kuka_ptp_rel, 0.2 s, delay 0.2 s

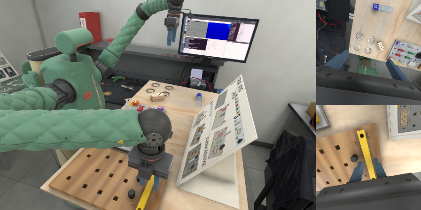R joints -34 118 40 93 113 -91 -66, 737 -564 1126, 0 0 -100, 100 -6 0, 32. L joints 151 32 -116 94 -40 98 -126, 632 111 1401, 0 0 -100, 0 -100 0, 110. Torso joints 554. Base. Camera 817 -861 1581, -20 83 -52, 96 27 6

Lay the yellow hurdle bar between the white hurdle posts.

R: PTP_REL {A1 -0.10, A2 -0.13, A3 -0.14, A4 0.28, A5 -0.15, A6 0.29, A7 0.13}
